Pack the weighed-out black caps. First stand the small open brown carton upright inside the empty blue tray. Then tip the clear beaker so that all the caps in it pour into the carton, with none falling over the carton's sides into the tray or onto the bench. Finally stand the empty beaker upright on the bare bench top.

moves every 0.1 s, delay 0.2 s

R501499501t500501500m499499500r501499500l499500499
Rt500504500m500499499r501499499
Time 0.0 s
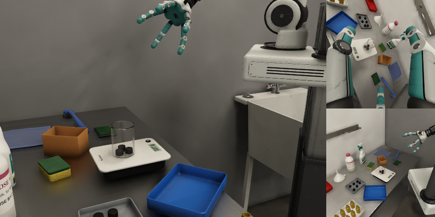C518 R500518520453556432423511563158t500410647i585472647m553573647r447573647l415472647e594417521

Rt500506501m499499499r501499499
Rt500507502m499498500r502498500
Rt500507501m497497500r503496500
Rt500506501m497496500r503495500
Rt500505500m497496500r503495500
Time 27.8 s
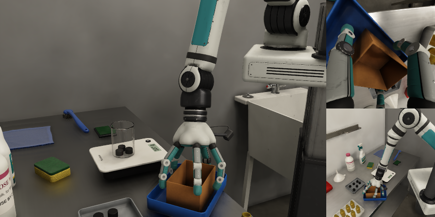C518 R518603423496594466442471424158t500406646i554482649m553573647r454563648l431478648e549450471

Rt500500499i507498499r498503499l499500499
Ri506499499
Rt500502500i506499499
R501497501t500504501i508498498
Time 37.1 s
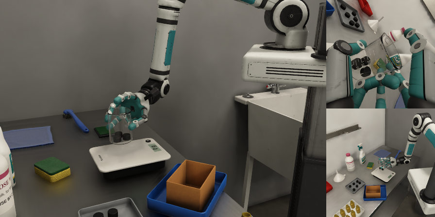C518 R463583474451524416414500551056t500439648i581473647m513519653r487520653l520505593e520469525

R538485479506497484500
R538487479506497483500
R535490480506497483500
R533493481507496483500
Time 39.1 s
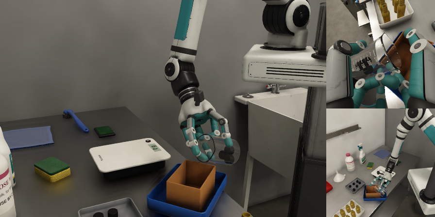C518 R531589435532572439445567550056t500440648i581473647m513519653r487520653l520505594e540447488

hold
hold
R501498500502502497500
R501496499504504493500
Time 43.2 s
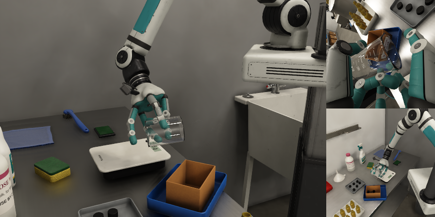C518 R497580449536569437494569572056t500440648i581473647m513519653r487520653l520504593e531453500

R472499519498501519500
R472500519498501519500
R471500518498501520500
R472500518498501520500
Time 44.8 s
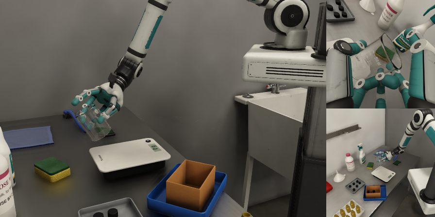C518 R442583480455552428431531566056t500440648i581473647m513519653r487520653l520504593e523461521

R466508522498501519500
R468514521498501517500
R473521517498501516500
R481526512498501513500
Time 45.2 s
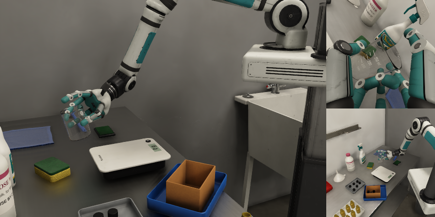C518 R426586489441535427425512565056t500440648i581473647m513519653r487520653l520504593e517476527

R488528508499500510500
R495525504499500506500
R499520502
R501515501
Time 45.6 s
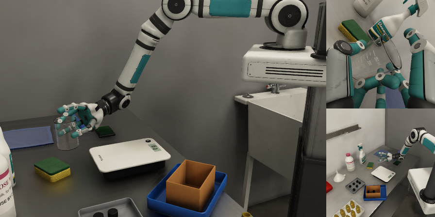C518 R417598493436522426424501565056t500440648i581473647m513519653r487520653l520504593e513496531

R501511501
R501505501
hold
R502500500
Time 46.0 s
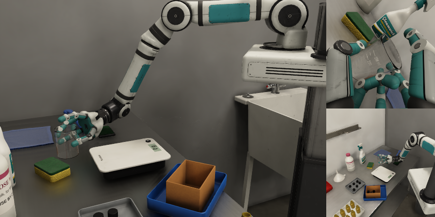C518 R417604494436521426424500565056t500440648i581473647m513519653r487520653l520504593e513505531

hold
Rt500488500m504506501r495506501l500503500
Rt500479497m504505500r495504500l500504499
Rt500478496l500504498
Rt500486497m504505500r496504500l500501499
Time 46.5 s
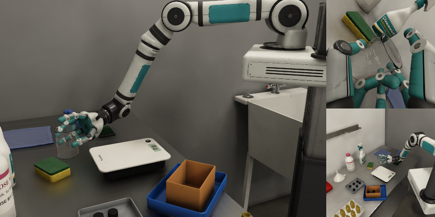C518 R417605494436522426425500566062t500434648i581473647m515521653r486522653l520506594e513506531

Rt500501500m504505499r496505499l500499500
Rt500507502m504505500
Rt500508501m504505499r496505499
Rt500504501m504505499r496505499
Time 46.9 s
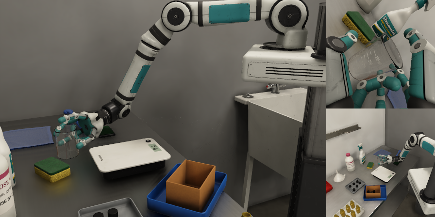C518 R417605494436522426425500566081t500419645i581473647m519526652r481527652l520507593e513506531

Rt500502500m503505499r496505499
Rm503505499r497505499
Rm503503498r498502498
Rm501501498r500500498
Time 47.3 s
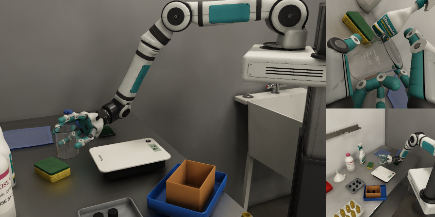C518 R417605494436522426425500566086t500425646i581473647m523532651r477532651l520507593e513506531

Rm500499498r501499498
R502497502m498498498r502497498
R505491505m498497498r502497498
R509482510m498497498
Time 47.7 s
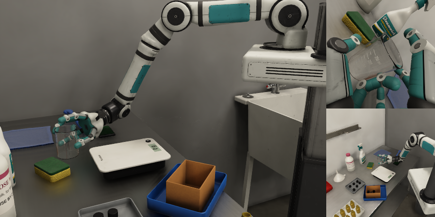C518 R417605494436522426424500566087t500426646i581473647m524533649r477532649l520507593e513506531

R514473516
R518467519
R518467519
R515472516
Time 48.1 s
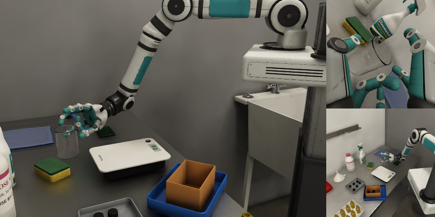C518 R421596499436522426425500566083t500426646i581473647m522530647r478530647l520507593e513498534

R509484510
hold
R501499500
hold
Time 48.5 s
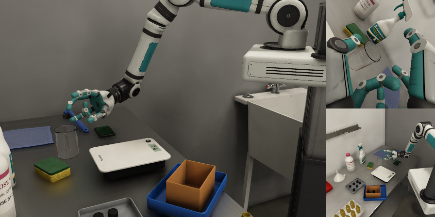C518 R426587504436522426425500566083t500426646i581473647m522530647r478530647l520507593e516485538

R502496501t500516500i478507500m512517500r488516500l490496520
R506486506t500513501i477508500m514520500r486520500l453484549
R510476511t500506500i485505499m514520500r486520500l421474550
R511471513t500495500i500500499m510514499r490514499l431478532
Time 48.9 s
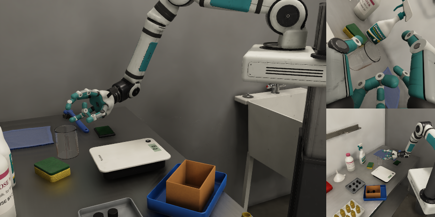C518 R426586504436522426425500566089t500434647i570477648m527537647r473537647l516505604e516485538

R511472512t500490499i507498499m508511499r492511499l448483508
R509476510t500489500i510497500m507510500r492510500l471491500
R507482508t500489500i511497500m507510500r493510500l480494499
R504491504t500489500i511496500m507510500r493510500l486495500
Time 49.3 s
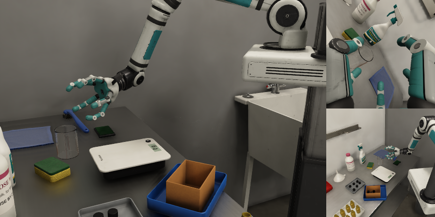C518 R430575509436522426425500566122t500430647i566479647m540556647r460555647l440481647e520475541

R502497501t500490500i511496499m507509499r493509499l488496499
R501499500500500501500t500492501i511496500m507509500r493509500l489496500
Rt500492500r495507500
Ri504499500
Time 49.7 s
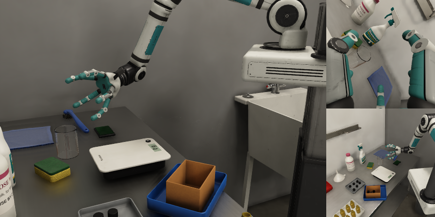C518 R431572511436522426425500566151t500416647i580474647m549568647r451568647l420474647e522471541

Rl499500500
hold
hold
hold
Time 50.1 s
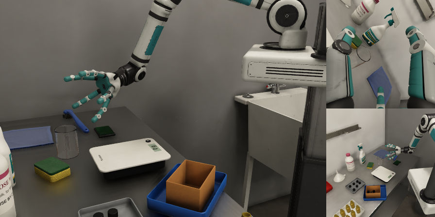C518 R431572511436521426425500566158t500410647i586472647m553573647r447573647l415472647e522471541

hold
hold
hold
hold
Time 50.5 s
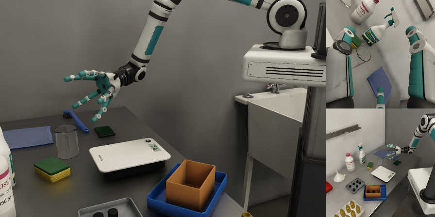C518 R431572511436521426425500566158t500410647i586472647m553572647r447573647l414472647e522471541

hold
hold
hold
hold
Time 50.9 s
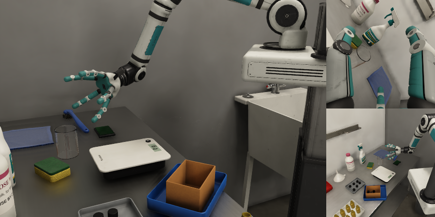C518 R431572511436521426425500566158t500410647i586472647m553572647r447573647l414472647e522471541

done
